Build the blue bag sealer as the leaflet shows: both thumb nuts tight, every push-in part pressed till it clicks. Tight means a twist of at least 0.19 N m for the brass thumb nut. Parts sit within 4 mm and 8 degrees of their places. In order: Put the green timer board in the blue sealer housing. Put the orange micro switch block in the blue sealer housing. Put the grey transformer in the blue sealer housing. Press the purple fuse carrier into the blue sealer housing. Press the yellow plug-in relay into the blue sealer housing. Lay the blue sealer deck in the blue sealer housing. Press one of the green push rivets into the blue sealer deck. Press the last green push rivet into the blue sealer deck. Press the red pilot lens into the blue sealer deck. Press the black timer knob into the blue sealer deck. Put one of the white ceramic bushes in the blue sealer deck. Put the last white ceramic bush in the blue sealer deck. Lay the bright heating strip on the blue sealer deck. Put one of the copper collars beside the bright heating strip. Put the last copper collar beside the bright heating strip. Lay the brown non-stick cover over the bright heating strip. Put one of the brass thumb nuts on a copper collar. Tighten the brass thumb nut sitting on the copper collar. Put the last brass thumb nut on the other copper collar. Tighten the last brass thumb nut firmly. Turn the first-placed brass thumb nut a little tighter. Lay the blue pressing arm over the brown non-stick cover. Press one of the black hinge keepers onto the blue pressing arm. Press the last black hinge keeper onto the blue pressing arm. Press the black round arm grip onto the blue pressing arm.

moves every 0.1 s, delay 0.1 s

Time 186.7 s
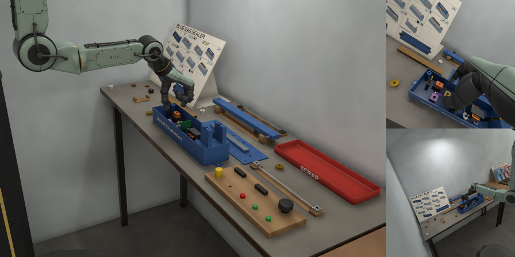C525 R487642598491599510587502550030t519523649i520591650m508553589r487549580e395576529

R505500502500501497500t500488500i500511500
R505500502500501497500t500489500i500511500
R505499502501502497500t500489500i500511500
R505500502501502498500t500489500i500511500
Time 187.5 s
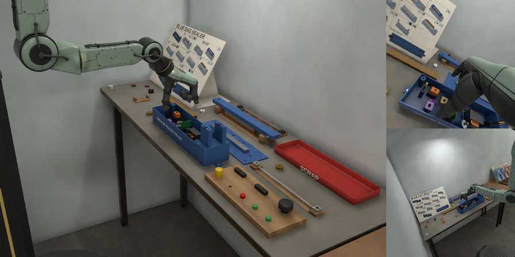C525 R492642600500599512589495545073t519493649i519619650m508552589r487549580e395576530

R505500502501502497500t500496499
R505500502501502497500
R505500502500502497500
R505500502500501497500
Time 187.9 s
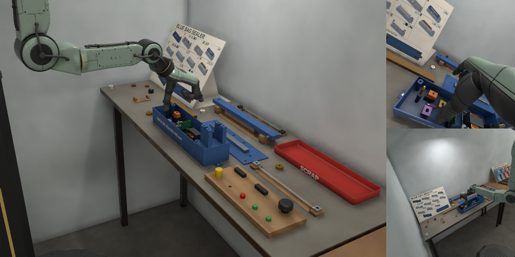C525 R494642601505599513590490543083t519487647i519625648m508552589r487549580e396576530

R505500502501501497500
R505499502501502497500
R505499503500502497500
R505499503500502497500
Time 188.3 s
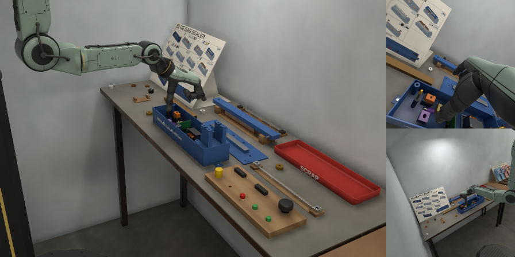C525 R497641602509599514590486541083t519487647i519625648m508552589r487549580e396576530

R505500502501501497500
R505500502501501498500
R505500502501502498500
R505500502501502497500
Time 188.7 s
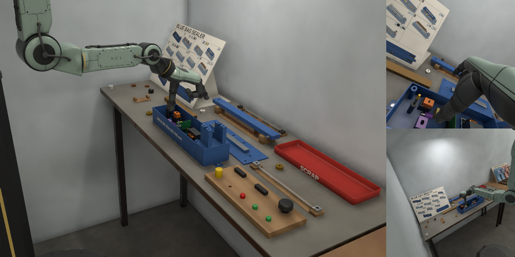C525 R499641604513598514591482538083t519487647i519625648m508552589r487549580e397576530

R504500502500502497500
R504499502500502497500
R504501502500501497500
R504505501501501498500
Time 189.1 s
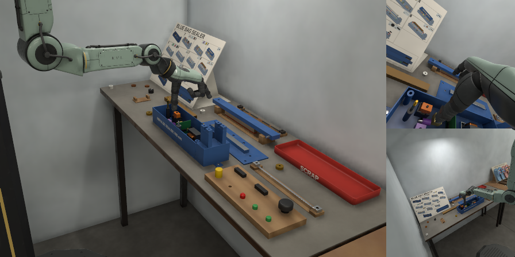C525 R501641605518597514591478535083t519487647i519625648m508552589r487549580e398576531

R503510501
R501517500500500499500
R501519500
R500517500
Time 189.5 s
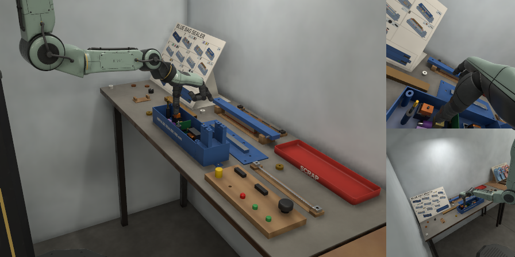C525 R503646605520597515591476535083t519487647i519625648m508552589r487549580e399576532

R500513500
R500509500
R500504500
hold
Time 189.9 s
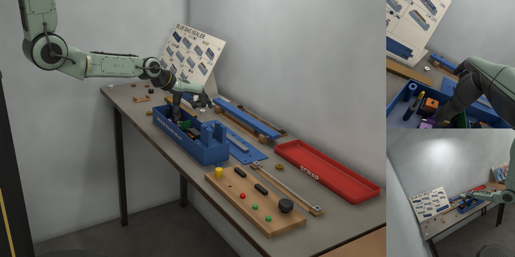C525 R503652605521597515590475535083t519487647i519625648m508552589r487549580e400576533

hold
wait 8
R500502500
R500504500
R500505500
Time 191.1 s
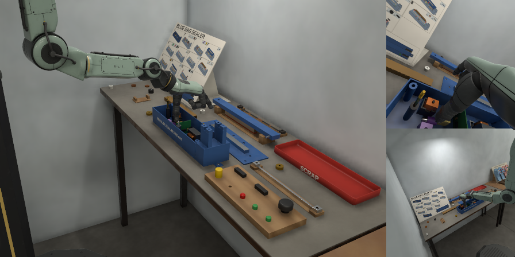C525 R503652605521597515591475535083t519487647i519625648m508552589r487549580e401576533

R500505500
R500504500
R499504500
hold
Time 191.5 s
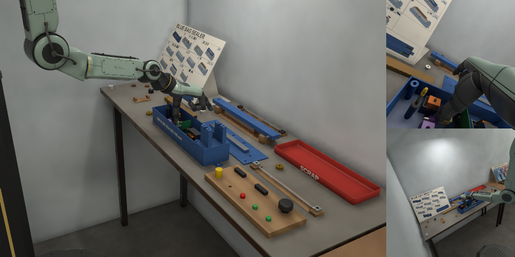C525 R503654605521597515591475535083t520487647i519625648m508552589r487549580e401576533

R498501498
hold
R498502498
R497502498t499500499
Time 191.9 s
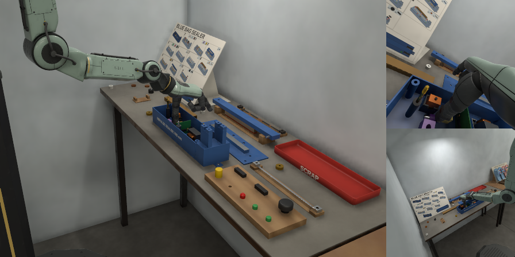C525 R502654605520597515591476535082t520487647i519625648m508552589r487549580e401576533

R497502497
R498502497t499500499
R499501498t499503501
R499501498t499505502
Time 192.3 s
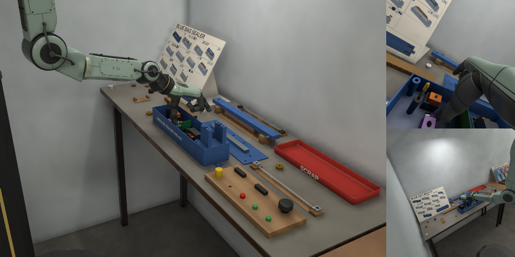C525 R501655604520597515591476535082t520488647i519625648m508552589r487549580e400576533

R498501497
Rt498504501
R499501497t497501499
Rt497501499
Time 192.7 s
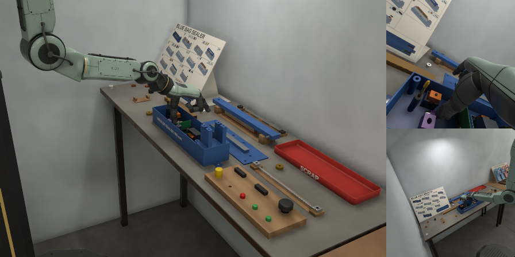C525 R500655603520597515591476535078t521492648i519625648m508552589r487549580e399576532

hold
Rt497502500
Rt496502501
hold
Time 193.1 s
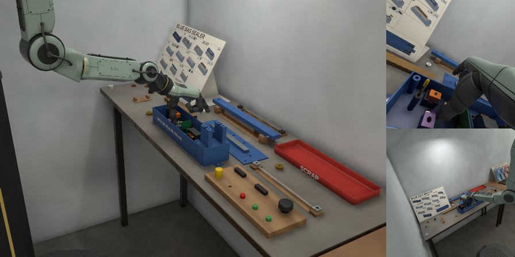C525 R500655603520597515591476534079t521491647i519625648m508552589r487549580e399576532

R501501500
hold
Rt495501499
hold
